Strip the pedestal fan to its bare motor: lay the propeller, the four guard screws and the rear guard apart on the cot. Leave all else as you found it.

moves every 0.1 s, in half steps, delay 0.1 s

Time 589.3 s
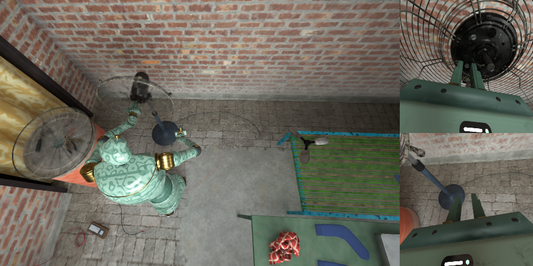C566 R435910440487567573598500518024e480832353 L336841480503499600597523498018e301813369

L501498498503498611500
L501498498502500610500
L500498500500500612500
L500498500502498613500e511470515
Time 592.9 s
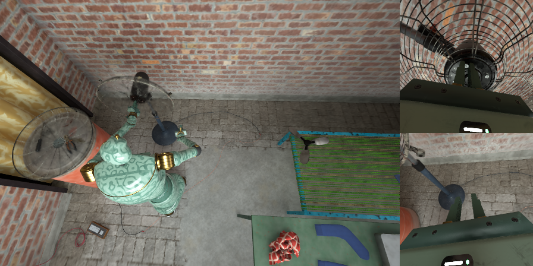C566 R435910440486567573598500518024e480832354 L336841480503499600448415500009e306827360

L498498496497500389500
L500498497497500389500
L500498497496500396500
L500500497498500434500
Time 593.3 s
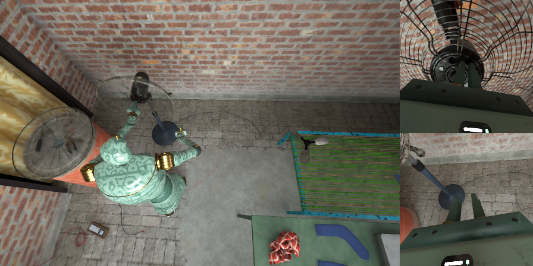C566 R435910440486567573598500518024e480832354 L335841480503499600402479503009e310830358

hold
hold
L500500497500500500500
hold
hold
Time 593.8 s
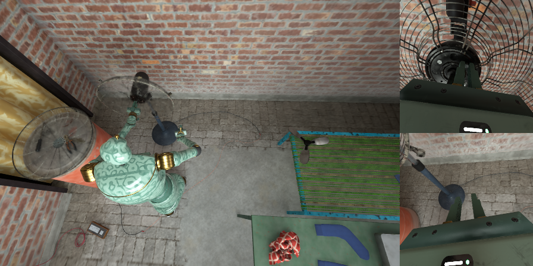C566 R435910440486567573598500518024e480832354 L335841480503498600401490503009e310830358

L500500497502498548510
L500500497503498594509e480486510
L500500497503498611500
L501500498502500613500
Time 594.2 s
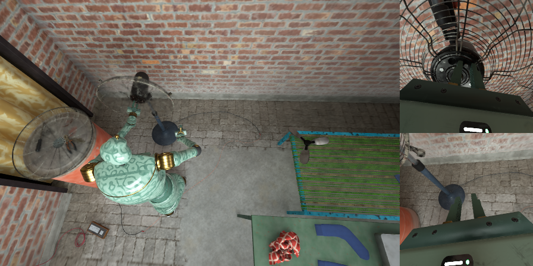C566 R435910440486567573598500518024e480832354 L335841480502498600420440501018e307828359

L501500498502500613500
L500498500503500611500
L500500500503500611500
L500498500503498611500e485474517
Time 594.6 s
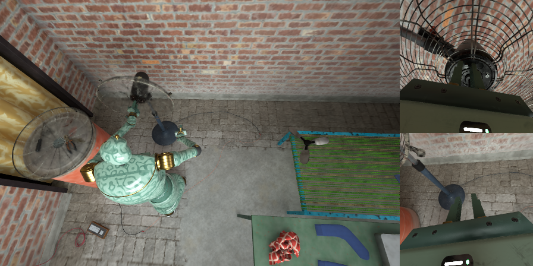C566 R435910440486567573598500518024e480832354 L336841480503499600492400499018e304825361

L500500500503498611500
L500500500503500611500
L501500498503500611500
L498498499503500611500
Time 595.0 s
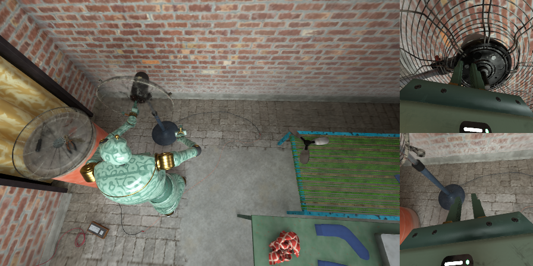C566 R435910440487567573598500518024e480832354 L336841480503499600561421497018e302821364

L498498499503498611500
L500498500502498613500e495470516
L500498500503500611500
L497498500503500611500
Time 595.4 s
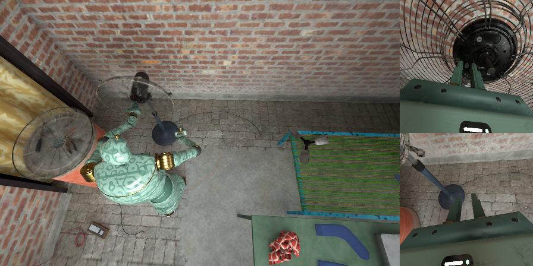C566 R435910440487567573598500518024e480832354 L336841480503499600600502497018e300814368

L498500499503498611500
L500498500503498611500
L502498501502498613500e507470515
L500498500502498610500
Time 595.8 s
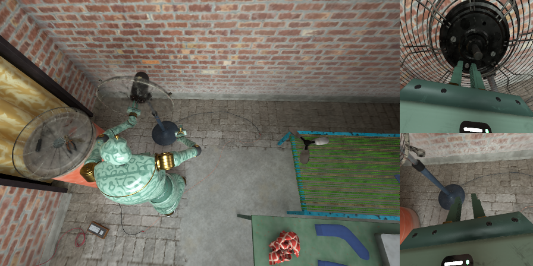C566 R435910440487567573598500518024e480832354 L336841480502498600565576500018e301809371

L501498498502500610500
L501498498503500611500
L500498500503498611500
L500498500502498610500e517470515
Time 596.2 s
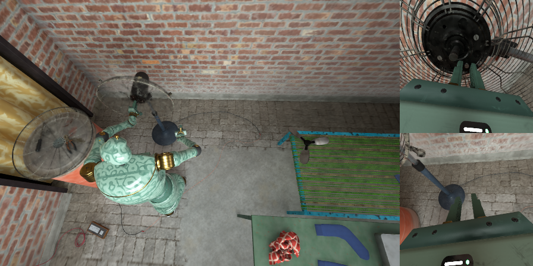C566 R435910440487567573598500518024e480832354 L336841480503498600498600502018e302805373

L500498500502498610500
L500498500504498604500
L500498500502498566500
hold
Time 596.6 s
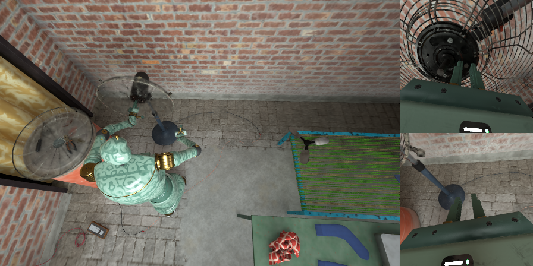C566 R435910440487567573598500518024e480832354 L336842480503498600428570503018e306799375

L501498498499500502500
hold
hold
L500500500499500454482
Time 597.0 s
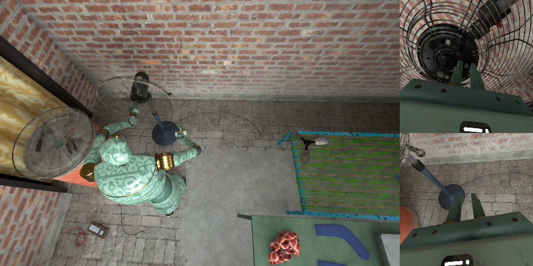C566 R435910440486567573598500518024e480832354 L336841480502499600426567503018e306798375

L498500499498502407500
L498500499497502389500
L500500497497502389500
L500500497498500387500e490522490
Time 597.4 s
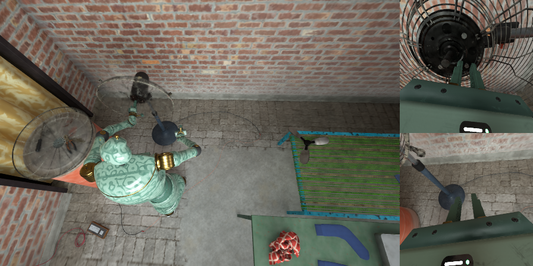C566 R435910440486567573598500518024e480832354 L336841480503499600492600501009e303803373

L500498497500500388500
L500498497498502390500
L500498497498502390500
L500498497497500389500
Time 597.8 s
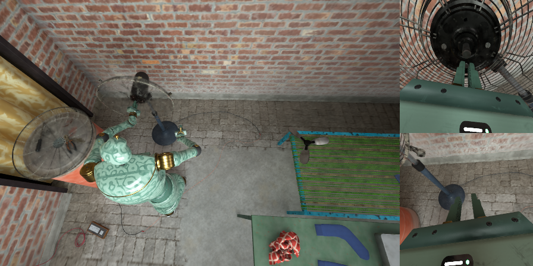C566 R435910440487567573598500518024e480832354 L336842480503499600569573499009e301809370

L500498497497500389500
L500498497498500387500
L500496497497500389500e499522487
L498496496497500389500
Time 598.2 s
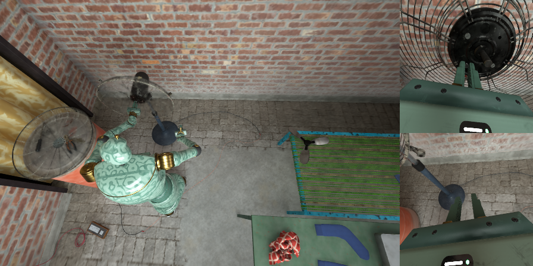C566 R435910440487567573598500518024e480832354 L336842480503499600600508497009e301814368

L498496496497498389500
L498496496497498389500
L498496496497500389500e504522488
L498496496498500387500
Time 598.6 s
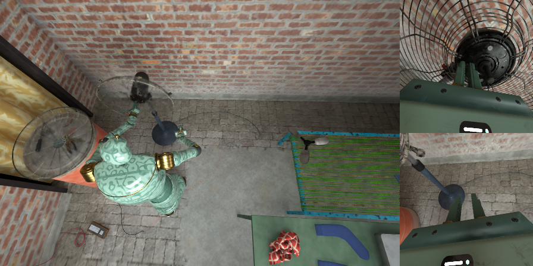C566 R435910440487567573598500518024e480832353 L336841480504499600573432497009e301819365

L498496496498498387500
L498498496497498389500
L498498496496500390500
L498498496497500389500e508518489
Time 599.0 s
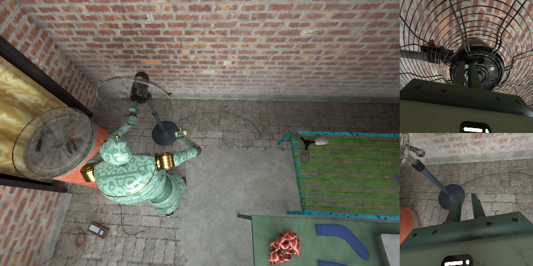C566 R435910440486567573598500518024e480832353 L336841480503499600498400499009e304824362

L498498496497498389500
L498498496497500389500
L498498496497500389500
L498498496495500388500
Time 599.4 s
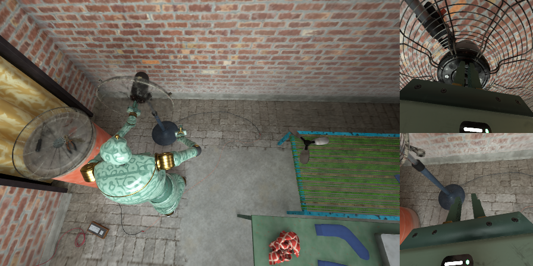C566 R435910440486567573598500518024e480832354 L336841480503498600418443502009e308828359

L498498496496500396500
L499500494498500434500
hold
L501500496501498496500
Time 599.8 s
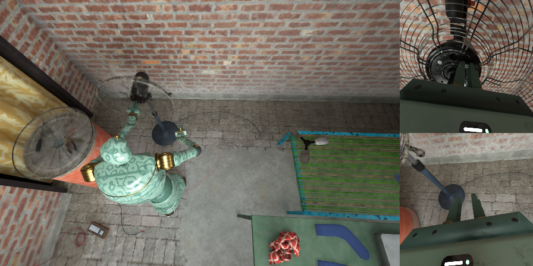C566 R435910440486567573598500518024e480832354 L335841480503498600401489503009e310831357

hold
hold
L501500496500500547510e484492505
L501500496502500596509
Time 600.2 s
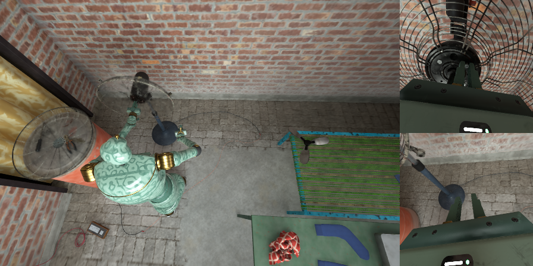C566 R435910440486567573598500518024e480832354 L335841480503498600403477502019e310830358

L500500497502500613500
L501500498503498611500
L500498500503498611500
L500498500502500613500
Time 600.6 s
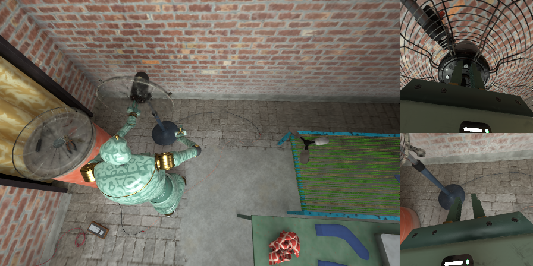C566 R435910440486567573598500518024e480832354 L336841480502499600452412500018e306827360

L500498500503500611500e481474516
L500500500503500611500
L500500500503500611500
L500500500503500611500
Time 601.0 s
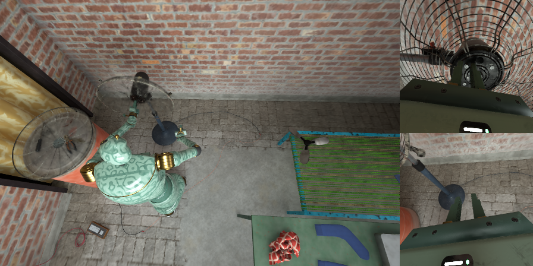C566 R435910440487567573598500518024e480832354 L336841480503499600533406498018e302822363

L498498499503498611500
L498498499503498611500
L501498498503500611500e493472517
L500498500503500611500
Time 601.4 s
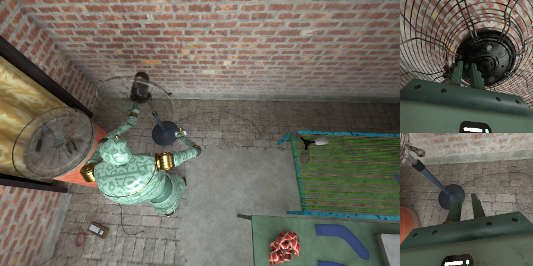C566 R435910440487567573598500518024e480832354 L336841480503499600588452497018e301819365

L499498502502498613500
L500500500503498611500
L500498500503500611500
L498498499502500610500e498470516
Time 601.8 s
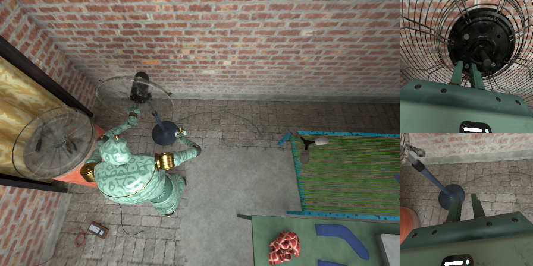C566 R435910440487567573598500518024e480832354 L336841480503498600594533498018e301813368

L498498499503498611500
L500498500503498611500
L503498500503498611500
L501498498502498613500e511470515
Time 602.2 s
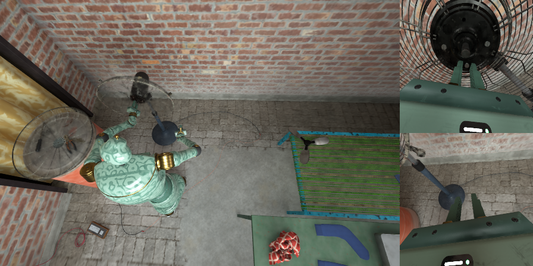C566 R435910440487567573598500518024e480832354 L336841480502498600529596501018e302806372

L498500499502498610500
L500498500502498610500
L500498500503498611500
L500498500502498603500
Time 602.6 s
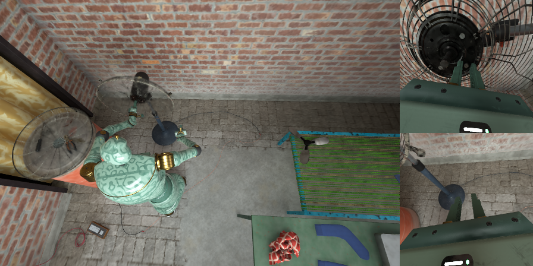C566 R435910440487567573598500518024e480832354 L336841480502498600448585503018e305801374

L500498500500500564500
hold
L500498500500500503500
hold
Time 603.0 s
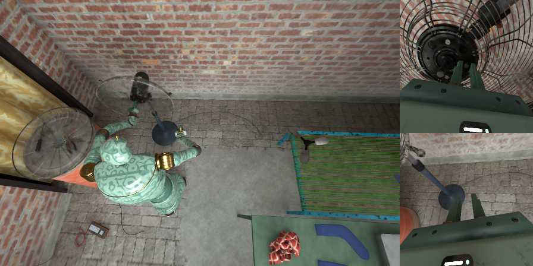C566 R435910440487567573598500518024e480832354 L336841480503498600426567503018e306799375

hold
L500500497497500453482
L500500497497500406500e488516493
L498500499497500389500
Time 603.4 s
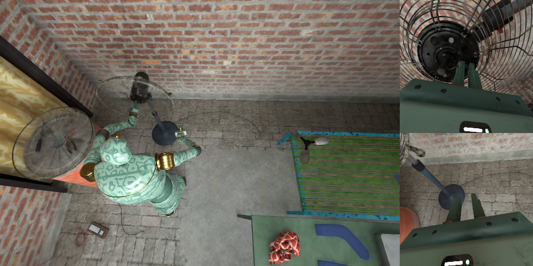C566 R435910440486567573598500518024e480832354 L336841480503499600443582502009e305799375

L498500499497502389500
L500500497498502390500
L500498497498500387500
L500498497498500387500
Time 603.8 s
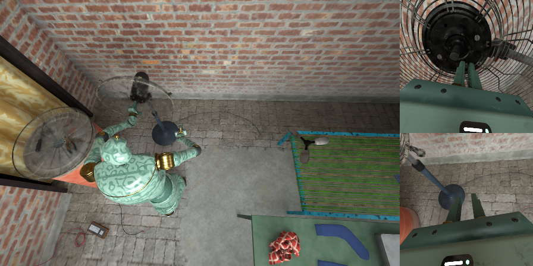C566 R435910440486567573598500518024e480832354 L336841480503499600533594500009e301806372

L500498497497500389500e494522488
L500498497497500389500
L500498497497500389500
L500498497498500390500
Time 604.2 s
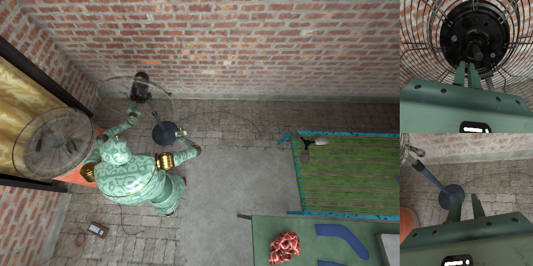C566 R435910440487567573598500518024e480832354 L336842480503499600588547498009e301810370

L500496497498500390500
L500496497497500389500e499522487
L498496496497500389500
L498496496498498387500
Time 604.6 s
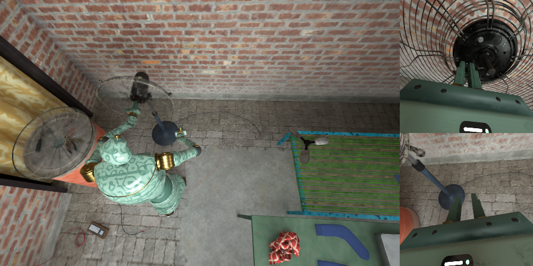C566 R435910440486567573598500518024e480832353 L336841480504499600594467496009e300816367

L498496496497498389500
L498496496497500389500
L498498496497500389500e508520489
L498498496498498387500
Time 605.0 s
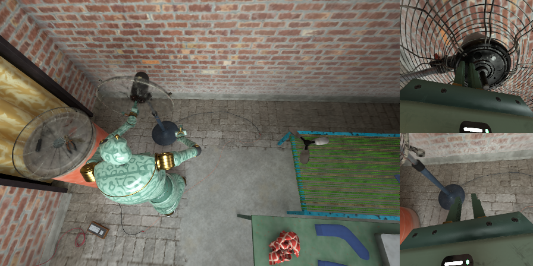C566 R435910440487567573598500518024e480832353 L336841480504499600529404498009e302822363

L498498496497498389500
L498498496497500389500
L498498496495500388500
L498498496495500388500e513520489
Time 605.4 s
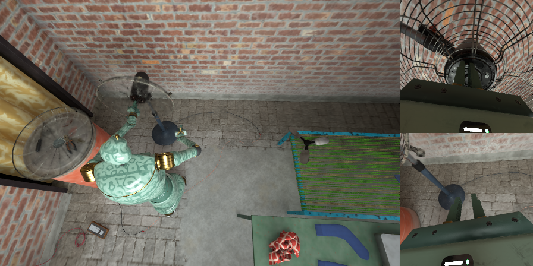C566 R435910440486567573598500518024e480832354 L336841480503498600457410500009e305826361

L498498496497500389500
L498498496497500389500
L500498497496500396500
L500498497498498434500
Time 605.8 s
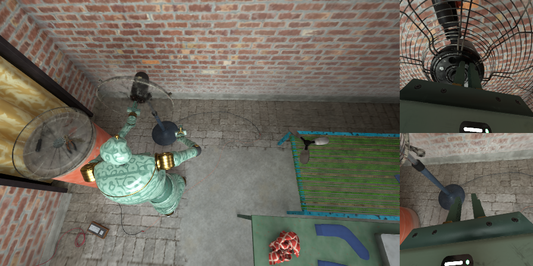C566 R435910440486567573598500518024e480832354 L335841480503499600402479503009e310830357

hold
L500498497500500497500
hold
hold
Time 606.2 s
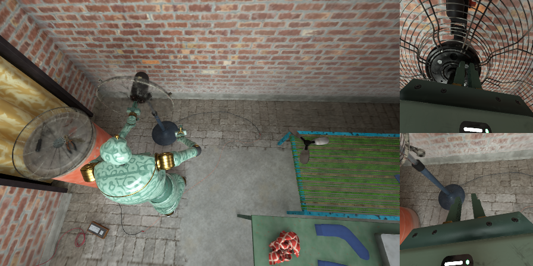C566 R435910440486567573598500518024e480832354 L335841480503499600401490503009e310831357

L500500497502498548510
L500500497503498594509e477486511
L500500497503500611500
L501500498502500613500
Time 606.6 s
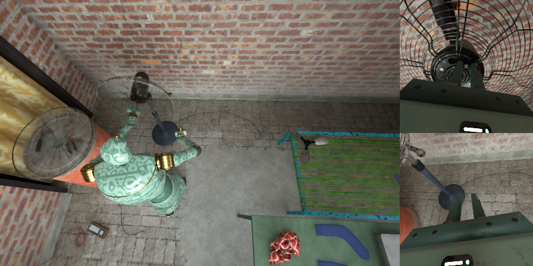C566 R435910440486567573598500518024e480832354 L335841479503499600420440501018e307829359

L501498498503500611500
L501498498505500612500
L500500500505500612500
L500500500503498611500e487474515
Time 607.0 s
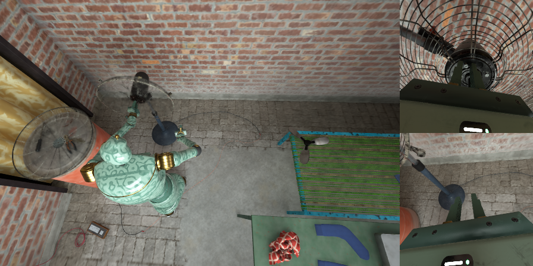C566 R435910440487567573598500518024e480832354 L336841479503498600492400498018e304825361

L498500499503498611500
L498498499502498613500
L500498500503500611500
L500498500503500611500
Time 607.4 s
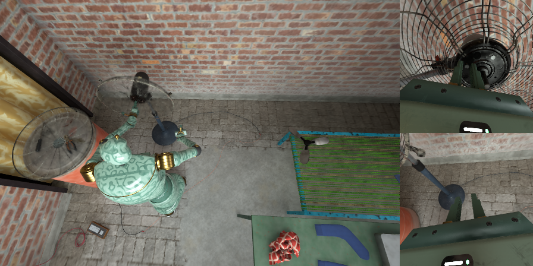C566 R435910440487567573598500518024e480832354 L336841479503498600569427497018e301820364

L500500500503498611500
L500500500503498611500e495470516
L500498500503498611500
L497498500502498610500
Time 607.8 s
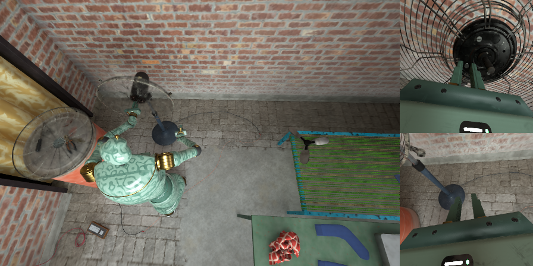C566 R435910440486567573598500518024e480832354 L336841479502498600600492497018e300816367

L500498500500500612500
L500498500502500613500
L501498498503500611500
L501498498503498611500e509470514
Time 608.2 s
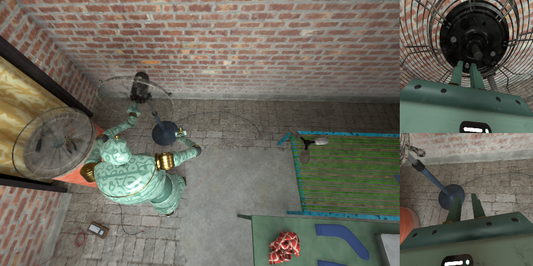C566 R435910440487567573598500518024e480832354 L336841480503499600573569499018e300810370

L500498500503498611500
L500498500503498611500
L500500500502498610500
L500498500502498610500
